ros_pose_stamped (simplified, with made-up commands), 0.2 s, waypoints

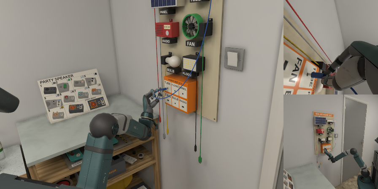R 689 -118 1053, 44 -67 60, 49 74 46, 0, tips 14 38 125, 16 54 126, 6 45 63. Base. Camera -365 -377 1454, 88 30 -36, 30 -95 -7
pose: {position: {x: 0.6891, y: -0.1184, z: 1.0530}, orientation: {x: 0.320, y: 0.310, z: -0.166, w: 0.880}}
gripper: {position: 0.0000}
thumb: {thumb_x: 0.0145, thumb_y: 0.0379, thumb_z: 0.1246}
index: {index_x: 0.0165, index_y: 0.0544, index_z: 0.1256}
middle: {middle_x: 0.0064, middle_y: 0.0451, middle_z: 0.0631}
base: {forward: 0.0000, left: 0.0000, turn_left: 0.000}

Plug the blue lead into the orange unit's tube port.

pose: {position: {x: 0.6921, y: -0.1221, z: 1.0532}, orientation: {x: 0.321, y: 0.310, z: -0.167, w: 0.879}}
gripper: {position: 0.0005}
thumb: {thumb_x: 0.0157, thumb_y: 0.0483, thumb_z: 0.1213}
index: {index_x: 0.0181, index_y: 0.0444, index_z: 0.1222}
middle: {middle_x: 0.0064, middle_y: 0.0451, middle_z: 0.0630}
base: {forward: -0.0002, left: 0.0000, turn_left: 0.000}
